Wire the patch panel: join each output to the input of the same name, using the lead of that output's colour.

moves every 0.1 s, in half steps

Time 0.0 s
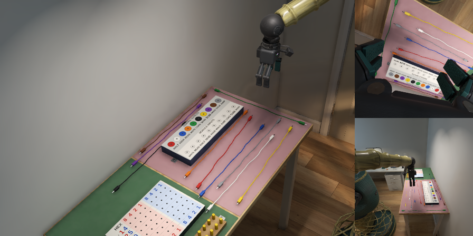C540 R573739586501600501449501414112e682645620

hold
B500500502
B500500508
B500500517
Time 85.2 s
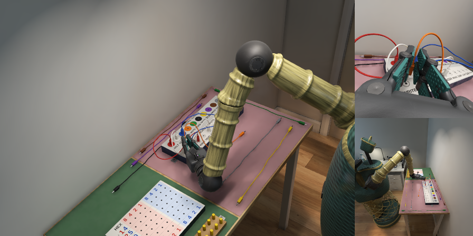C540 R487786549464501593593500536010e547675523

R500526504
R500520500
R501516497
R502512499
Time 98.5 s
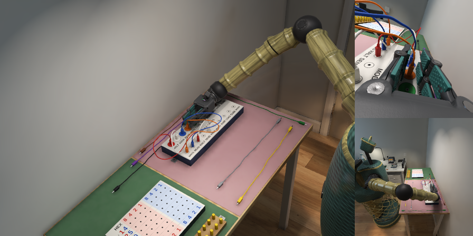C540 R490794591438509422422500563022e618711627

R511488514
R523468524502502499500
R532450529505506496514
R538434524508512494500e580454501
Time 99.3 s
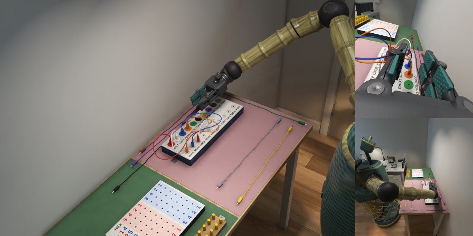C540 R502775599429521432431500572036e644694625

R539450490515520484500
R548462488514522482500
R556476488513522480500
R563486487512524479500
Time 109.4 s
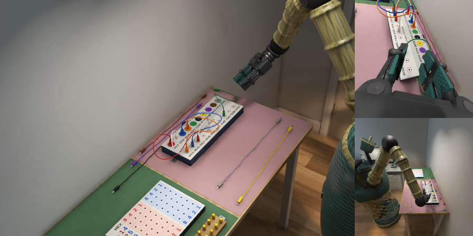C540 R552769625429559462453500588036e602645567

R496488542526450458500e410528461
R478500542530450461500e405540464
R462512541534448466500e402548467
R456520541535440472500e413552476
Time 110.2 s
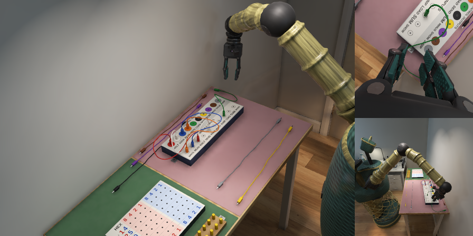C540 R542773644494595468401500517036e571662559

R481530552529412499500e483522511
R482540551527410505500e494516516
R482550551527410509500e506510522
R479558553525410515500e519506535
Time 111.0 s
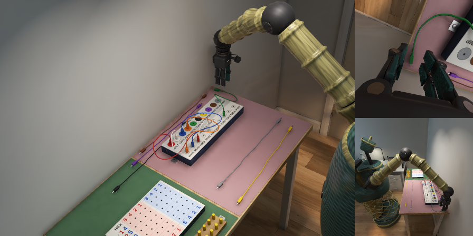C540 R534795666498600501451500413036e576669575

R492554511503480507500
R497540504
R498526501
R499512498
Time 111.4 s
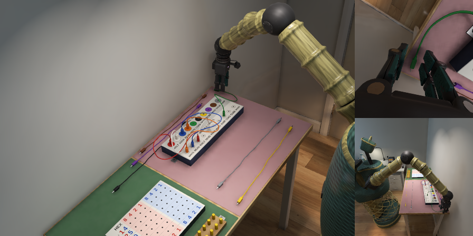C540 R532804668495600502459500409036e577673581

hold
hold
hold
R498508492502502499484
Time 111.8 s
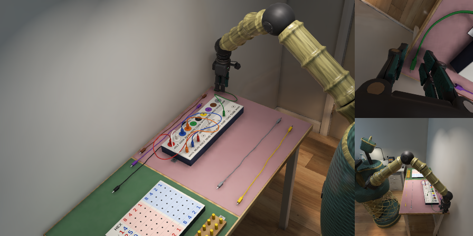C540 R533805668495600502458500409036e577673581

R500518487
R499522489500502500500
R500520496
Re494508501
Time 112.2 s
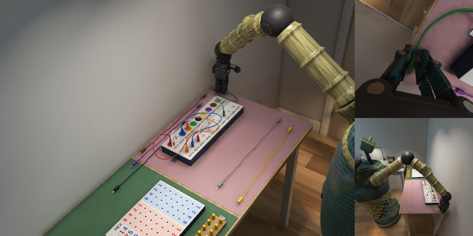C540 R532809666495600502457500410020e576675581

R500504500
R500504500500500500480
hold
hold
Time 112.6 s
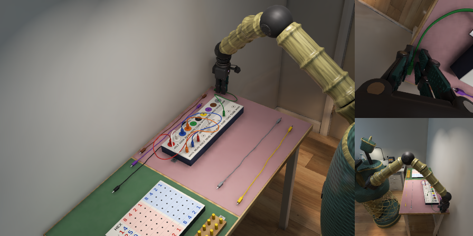C540 R532809666495600502457499410011e575675581

hold
hold
hold
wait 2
R499492498
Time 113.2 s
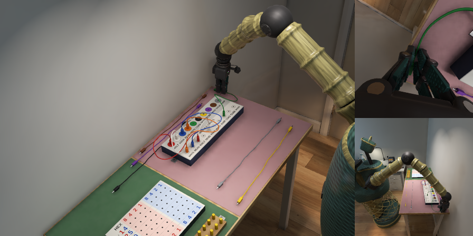C540 R532809666495600502457500410010e575675581

R498476496502502499500
R495452489499510498500
R489436477497520493500
R479430457492538488500
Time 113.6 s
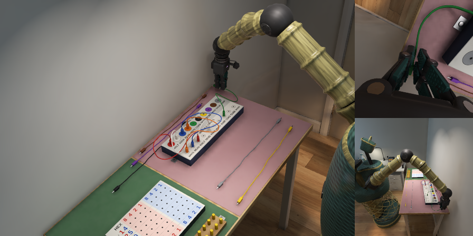C540 R531801664497600502450500413010e574671575

R466430439486554485500
R453438421480568481500e433512421
R445448409475578481500e436522431
R440456409472584483500e455520453
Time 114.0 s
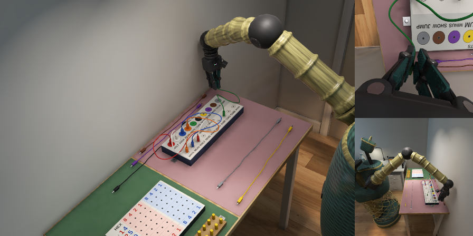C540 R521786645508599486412500453010e562672559

R439456416468584489500e474514475
R442458421466580494500
R445458427463576498500
R451454435459566502500
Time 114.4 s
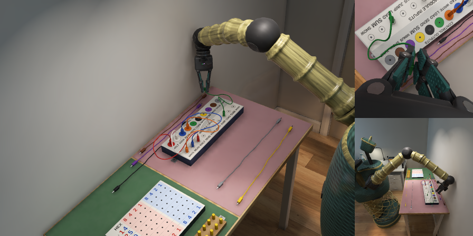C540 R509777629497592461400500509010e559672554

R460452441453554509500
R468452444447542515500e543478543
R474454446444532518500e547482551
R479456448444528523500e554482556
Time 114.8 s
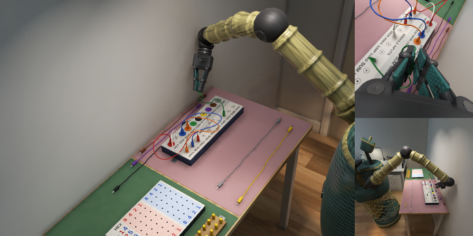C540 R503769618477574437406500534010e567668562

R483462451446526526500e559484558
R489480454447526528500e557494563
R492500457448524530500e552506570
R495528462452522530500e544524577
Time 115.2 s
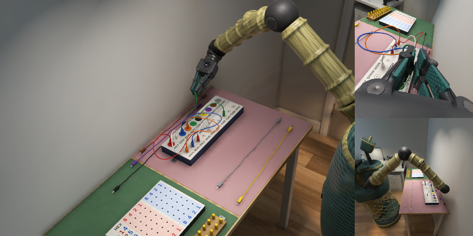C540 R500765607450535421415500553010e578666574

R497550470458522529500e533542577
R494564474468518522500
R490564476478512515500
R489558477
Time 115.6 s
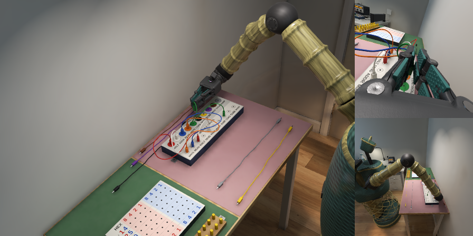C540 R499776602439511422421500562010e582676588

R488550479497502504500e478534510
R490534485
R493522490
R498510496
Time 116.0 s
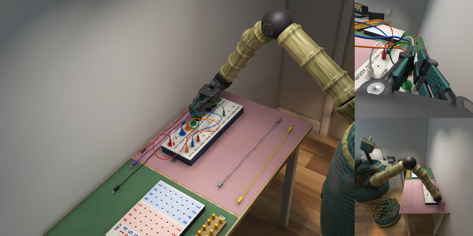C540 R497784599438509422422500562010e578682590

hold
R499500498
hold
hold
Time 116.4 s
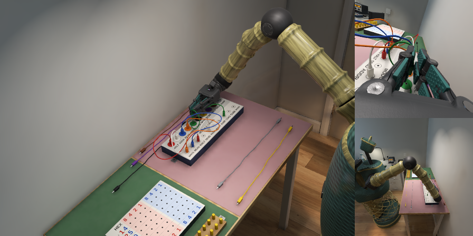C540 R497785599438509422422500562010e578682590

R500506500
R498516501
R498522501
R500522500
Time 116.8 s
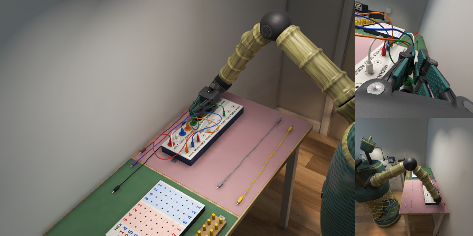C540 R496789599438509422422500562010e577684591

R502512499
R500504500
R490500503
R482500504e488508494
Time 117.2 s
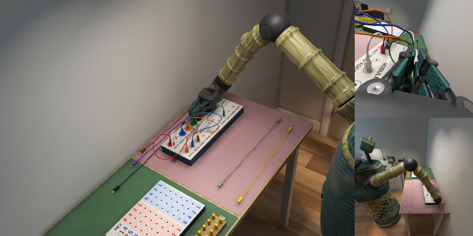C540 R495790599438509422422500562010e577686592

R477500507
R477498507
R487496504
R498498501
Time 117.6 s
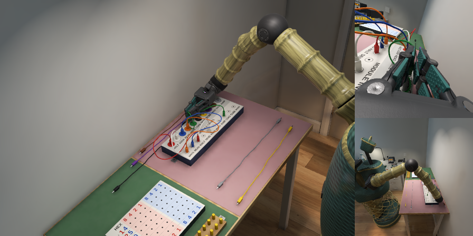C540 R491790601438510422422500562010e575688591

R514498493
R526498490
R524496490
R514498493
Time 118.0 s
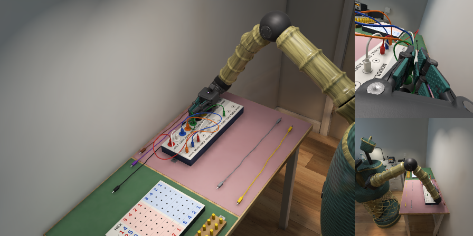C540 R496789599438509422422500563010e577686591

R505502496
R502504499
R500512500e490510498
R500522500
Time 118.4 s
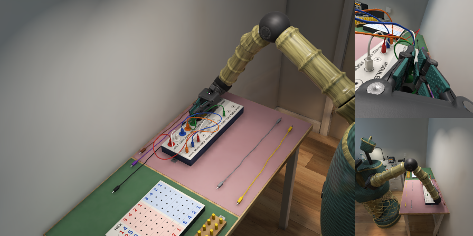C540 R496791599438509422422500562010e576686591

R499526498
R500524500
hold
hold
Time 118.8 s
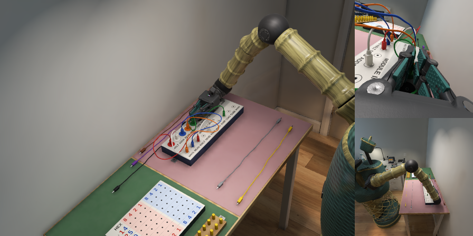C540 R496794599438509422422500563010e576689593

hold
R499504498
R499498498501500497512
hold
R499498498502500499500
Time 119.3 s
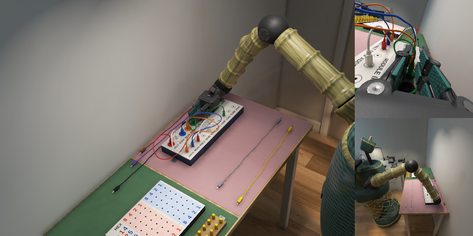C540 R496794599438509422422501563018e576689593

hold
R500498500
R505494506
R511486513502498499500
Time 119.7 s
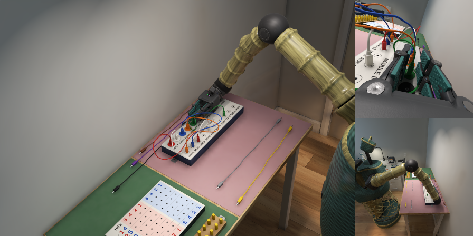C540 R496793599438510422422500562022e576688593

R519470522504496498500e508480494
R520452524506494495514
R509430514514486489500
R493414495523478484500e488434435
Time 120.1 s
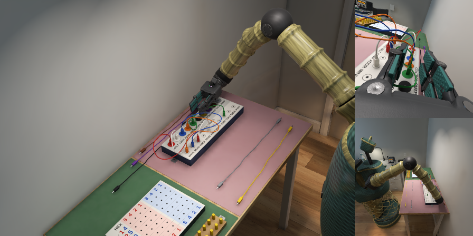C540 R500784604443517420419500558036e578681589

R473404467532470480500e466428399
R454404442539464479500e453432376
R445412427543462479500e447442363
R441424420547460482500e445456358
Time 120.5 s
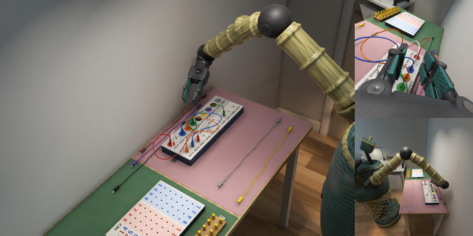C540 R492764594467546418407500537036e570666565

R437448411550460485500e442474357
R431472403552460488500e441490355
R428494397550460493500e445504358
R430508396549456496500e465502386
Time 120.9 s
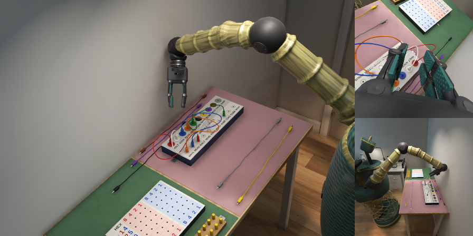C540 R478757574495576436400499507036e558663533

R436518400545450501500e486498429
R439522407538442506500e494496465
R446530417529432508500e491508491
R450536424522422509500e485518505
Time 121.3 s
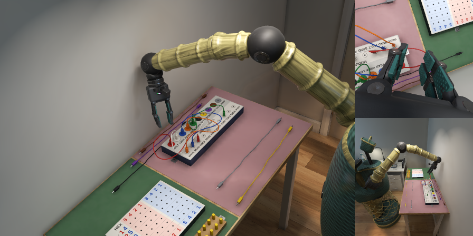C540 R465762554514592463407500464036e556664523

R452544432516416510500e474532497
R452546441512412512500e470536499
R449550445511410514500e471536496
R445548451508410516500e473536500
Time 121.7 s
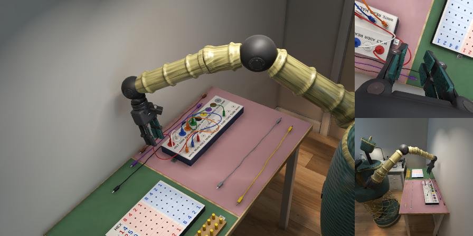C540 R454772541524596486448500415036e550671523

R441548455506408517500e474540506
R434548461504408518500
R426550462501408520500
R419550461498406519500
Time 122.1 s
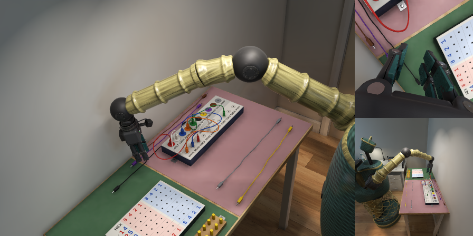C540 R440782532515599502515500401036e543681523

R413552462495406518500
R411552463492410515500
R420556468491424513500
R435558476492442511500
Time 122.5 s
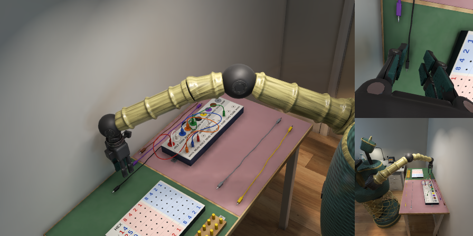C540 R422793523504600503572499431036e535699525

R459556484495464507500
R480552492497482504500
R494538496499492503500
R499526498
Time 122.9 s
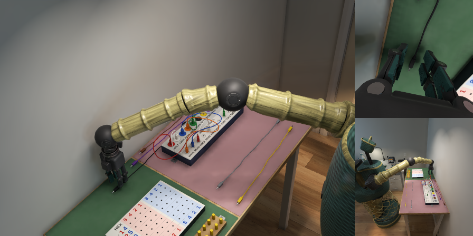C540 R416804521501600500584500445036e531711525

R500512500
hold
hold
hold
hold
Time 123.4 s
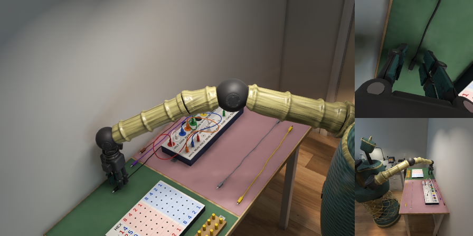C540 R416805521500600500584500445036e530711525

hold
R501498502
hold
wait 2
R505510497500510500484
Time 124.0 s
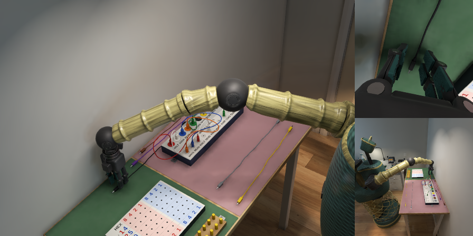C540 R416805521500600500584500445036e531711525

R510522497500518500500
R508524498500514500500
R504520498
hold
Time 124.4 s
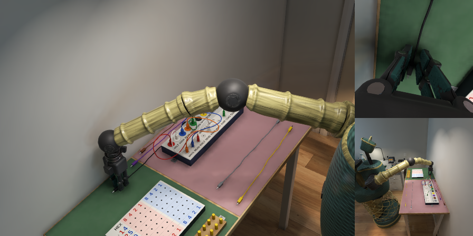C540 R417809521500600500578500438020e531711525

R499506498500500500490
R500506500500500500480
hold
hold
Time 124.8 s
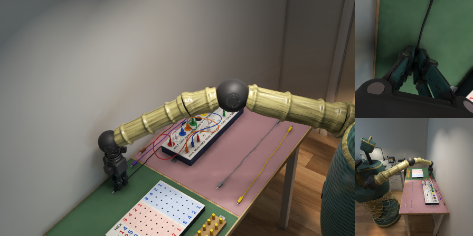C540 R418810521500600500578500438010e530711525

hold
hold
R500492500
R500476500
R500446500500498500500
